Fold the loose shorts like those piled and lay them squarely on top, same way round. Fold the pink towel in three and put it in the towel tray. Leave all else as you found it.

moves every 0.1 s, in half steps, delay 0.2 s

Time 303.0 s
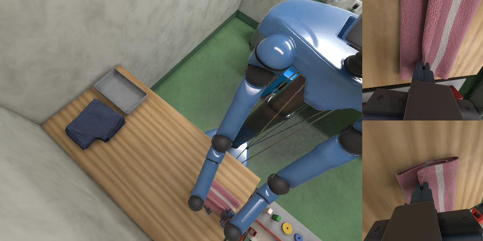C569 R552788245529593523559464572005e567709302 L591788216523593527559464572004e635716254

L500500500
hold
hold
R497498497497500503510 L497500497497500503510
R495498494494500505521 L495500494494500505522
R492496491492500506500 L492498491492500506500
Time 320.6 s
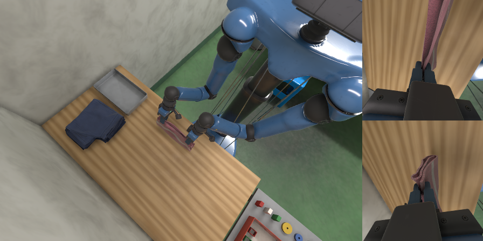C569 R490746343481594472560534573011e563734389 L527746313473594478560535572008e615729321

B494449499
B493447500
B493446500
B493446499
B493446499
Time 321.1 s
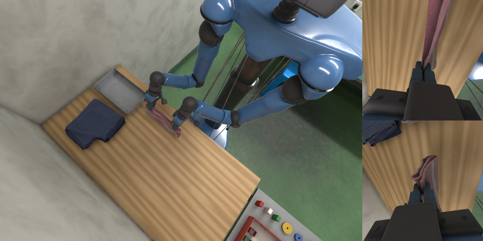C569 R471746364481594472560534573011e544734409 L508746334473594478560535572008e596729342

B493446500
B493445500
B493446499
B493447499
B494448500
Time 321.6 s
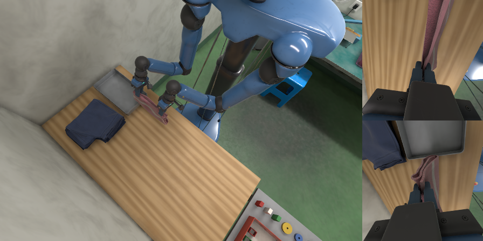C569 R450746387481594472560534572011e524734432 L487746356473594478560535572008e575729364

B494449500
B494450499
B493452499
B494454500
B494456500
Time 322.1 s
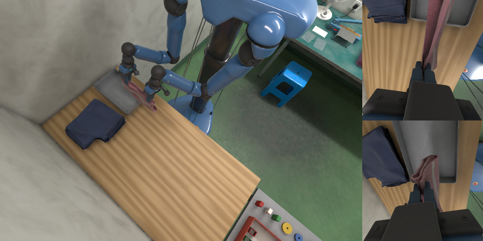C569 R431746408481594472560534572011e504734453 L467746377473594478560535572008e556729385

B495458499
B495461499
B496464500
B496467500
B496470500
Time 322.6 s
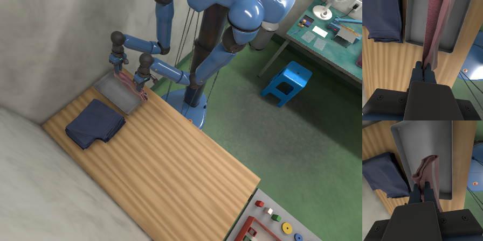C569 R415746426481594472560534572011e488734471 L451746395473594478561535572008e539729403

B496473500
B497477500
B498480499
B498484499
B498487500
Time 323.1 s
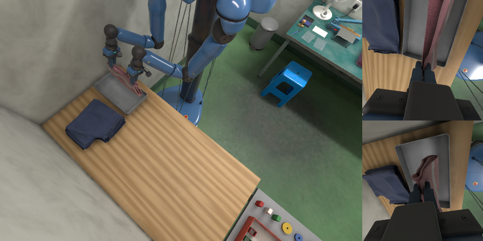C569 R405746437481594472560534572011e477734483 L441746406473594478561535572008e529729415

B499491500
B500495500
hold
hold
hold
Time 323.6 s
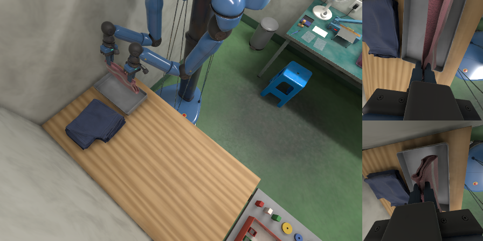C569 R401746441481594472560534572011e473734488 L437746410473594478561535572008e524729420

hold
hold
hold
hold
hold
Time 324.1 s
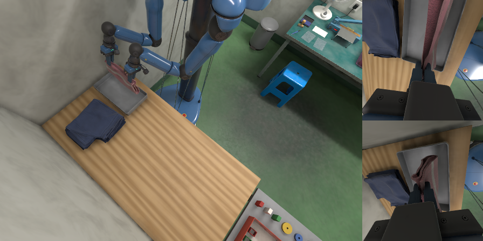C569 R401746441481594472560534572011e473734488 L438746410473594478561535572008e524729420

hold
hold
hold
hold
hold
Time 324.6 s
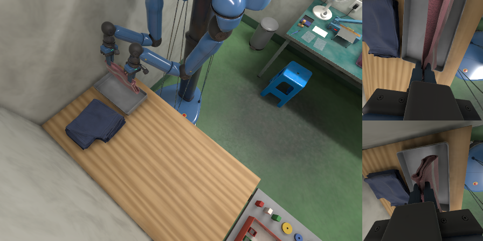C569 R401746441481594472560534572011e473734488 L438746410473594478561535572008e524729420

hold
hold
hold
hold
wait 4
R502502499 L503502500
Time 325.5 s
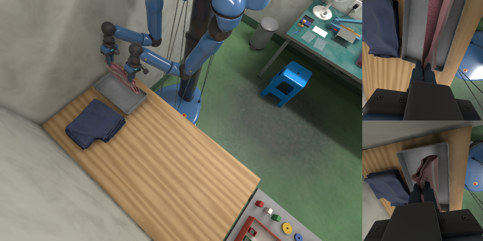C569 R401746441481594472560534572011e473734488 L438746410473594478561535572008e524729420

R502504499502500499500 L503504500502500499500
R504510499503500497500 L506510500503498497500
R504516499504498499500 L506516500503498497500
R506522498506498498500 L507522499506498498500
R506524498507500496500 L507524499507498496500
R505528496507500496500 L506528500506498495500
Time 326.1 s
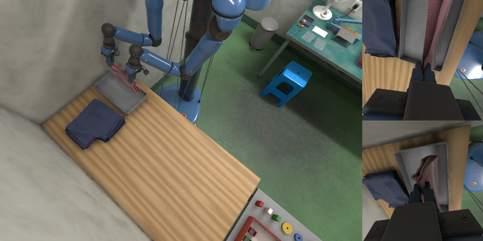C569 R402749441482595474560532573011e473734488 L439749410475594479561532573008e525729419

R502532499507498496500 L504532499506498495500
R502536499508498494500 L503536500509500495500
R500538500509500492500 L500538500510500494500
R499540498511500491500 L499540498511500491500
R496538495511500491500 L496538495511500491500
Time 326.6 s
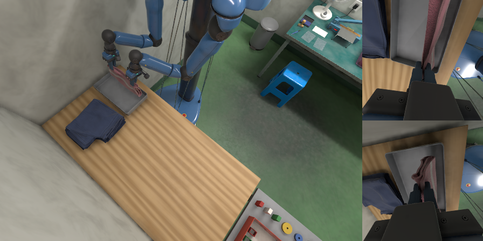C569 R403757440486597480561524576011e473734488 L440757410479597486561524576008e527729418

R494530492510500494500 L494530492509500492500
R491522489509500495500 L491522489509500495500
R488518486506500495500 L490518485507500496500
R486516483506500495500 L487518482506500495500
R486514480508500494500 L483514480508500494500
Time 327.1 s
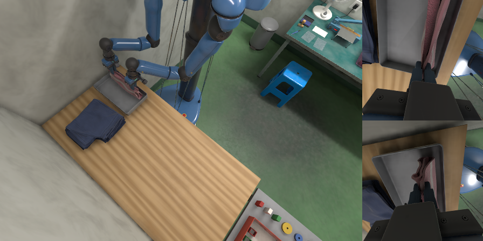C569 R401766438493599489562513577011e469734485 L438766408486599495562513577008e524728416

R485514479508500494500 L483514480508500494500
R483516480508500494500 L483514480508500494500
R484516482506500495500 L484516482508500494500
R484516482506500495500 L486516480506500495500
R486518483508500494500 L489518483506500495500
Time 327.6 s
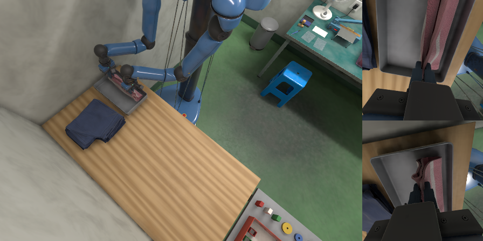C569 R397771433499600496563504578011e461733480 L434771403492600501563504578008e517725413

R487518485508500494500 L487520485507500496500
R487520485507500496500 L487520485509500495500
R487520485507500496500 L487520485508500494500
R489522483508500494500 L487520482506500495500
R489520483508500494500 L489520483506500495500
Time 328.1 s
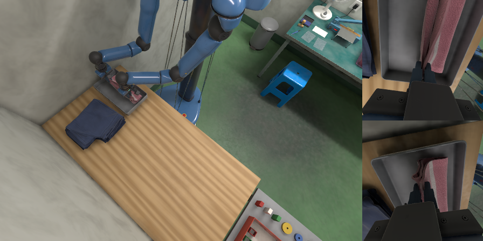C569 R393776428504600503563495578011e454731474 L430777399497600508563495578008e510722409

R488520486506500495500 L488520486508500494500
R490520488506500495500 L490520488506500495500
R490520488506500495500 L490522488506500495500
R490520488506500495500 L491522489506500495500
R491522489506500495500 L491520489507500496500
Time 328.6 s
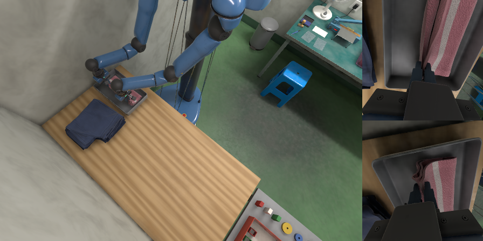C569 R390782424510599509562487577011e447728468 L427782394503599514562487577008e503716405

R494518492505500496500 L492518491506500498500
R495514494506500498500 L494514492505500496500
R498510494 L498510494
R499506496502500499500 L499506496502500499500
L500502500
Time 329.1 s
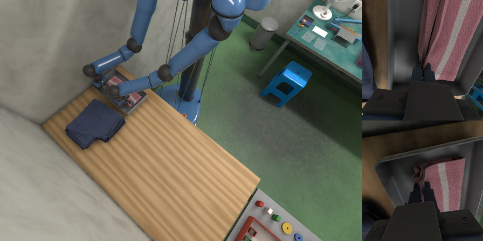C569 R388787422513598514562481576011e442725463 L425788392506598520562481576008e494708401

hold
hold
hold
R497500497500500500510 L497500497498500501508
R495500494497502503517 L495500494497502503520
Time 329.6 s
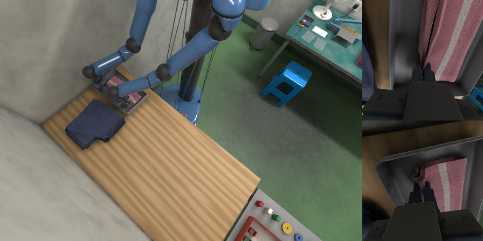C569 R387789421514598515562480576011e441724462 L424789391507598521562479576008e493707400

R494496492495502504500 L495498491495502504500
R494494492494500505527 L494494490494500505523
R491492489492500506500 L492492491492500506500
R492490491491500508508 L492490491491500508507
R492488491491500508500 L492490491491500508500
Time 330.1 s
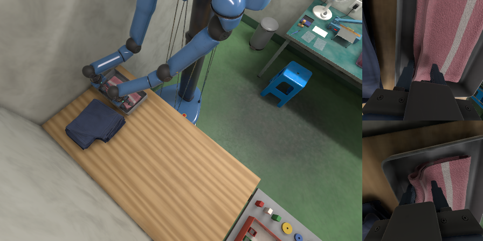C569 R386788419511599511563485576038e441724462 L423788389504599517563485576038e494708400

R494490492492500506500 L495490494492500506500
R496488495492500506500 L496486495492500506500
R499484498492500506500 L499484498491500505500
R501476502492500506500 L501476502492500506500
R504470505494500505503 L504470505494500505503
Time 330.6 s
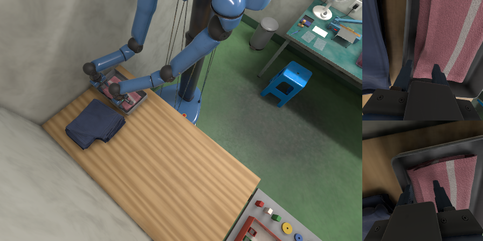C569 R384785417504600503563495577046e444726465 L421785387498600509563495577045e498712402

R505478503 L503478503
L501492502498500501500
hold
hold
hold
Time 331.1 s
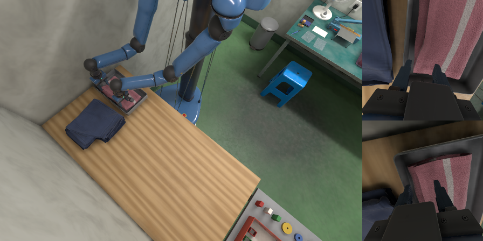C569 R385780417501600499563500577049e447727467 L422780388494600505563500577048e502715405

hold
hold
hold
R500496500498500501500 L502496499
R500488500497500503505 L502490499498500501505
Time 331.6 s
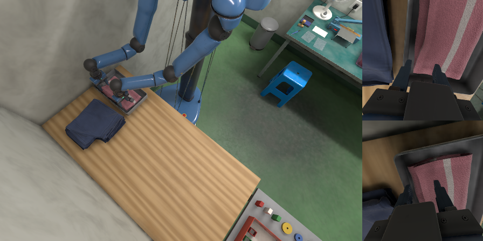C569 R385780417501600500564499577049e447727467 L421780388494600505563500577048e502716405

R501478502494500505500 L504478499495500504500
R504470505491500505510 L509468498494500505511
R505462506490500506500 L516462497492500506500
R508458506491500508515 L517458496491500508516
R508460506491500508500 L522460495490500506500
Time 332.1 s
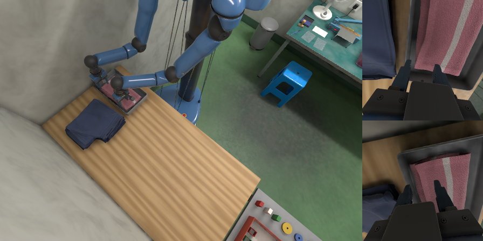C569 R385775418498600494563506577057e449728469 L423775387491600501563505577057e505718406

R509462508491500508503 L525464492490500506503
R509464511491500508500 L526468491491500505500
R512466511491500508503 L531468490491498505503
R513468512492500506500 L538468489491498505500
R516468515492500506504 L544470486493500504503
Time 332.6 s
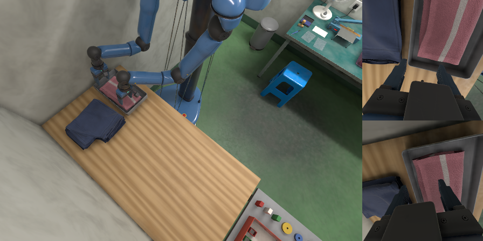C569 R387764420490598485562518576071e454731474 L429765385485599492563516576071e513723408

R517468517492500506500 L547472484493500504500
R518470518492500506503 L550472481491500502503
R518470521492500506500 L556472479491498502500
R519472523492500506503 L560474478491498505503
R524472525492500506500 L566476478491500505500
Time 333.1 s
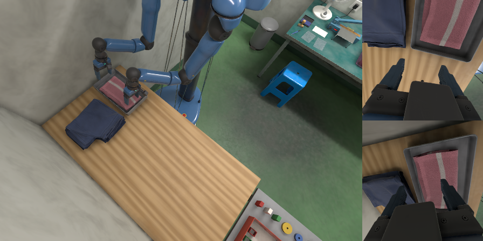C569 R392756425483596478561528574078e460733479 L442756381481597484561524575077e524728410

R525472526492500506503 L571476476491500502503
R526474528492500506500 L574478473491498502500
R527476529491500505503 L578480471491498502504
R529478531491500505500 L582482470493500504500
R529480531494500505500 L583482468491500505500
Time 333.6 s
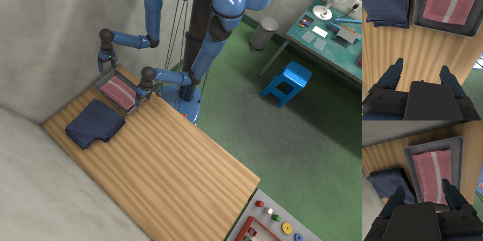C569 R398748432478593470559537572087e469734485 L461750374477594476559533573087e539732412

R527482529494500505500 L580486471491500502500
R523484527494500505503 L572490473493498501503
R517490520 L550494481496498501500
R509496511498500501500 L529496488496500501500
R504498505 L513498494
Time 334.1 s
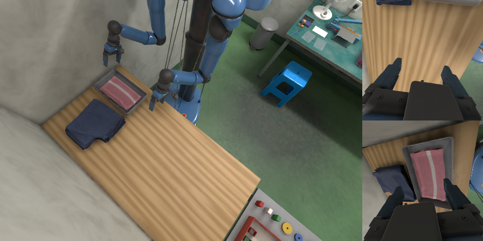C569 R406743440473589464557545569090e480734492 L482746366474592470558540571090e555734418

hold
hold
hold
R500500500
hold
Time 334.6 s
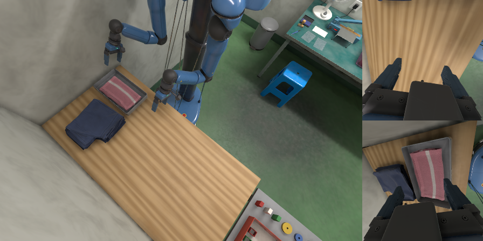C569 R406743441473589464557545569090e482734493 L485746365474591468558541571090e558734420

hold
hold
hold
hold
hold
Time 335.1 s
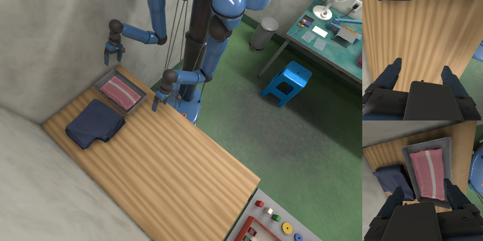C569 R406743441473589464557545569090e482734493 L485746365474591468558541571090e558734420

hold
hold
hold
hold
hold
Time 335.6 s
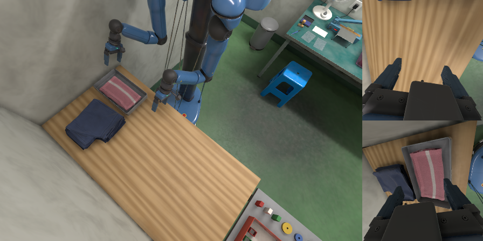C569 R406743441473589464557545569090e482734493 L485746365474591468558541571090e558734420

done
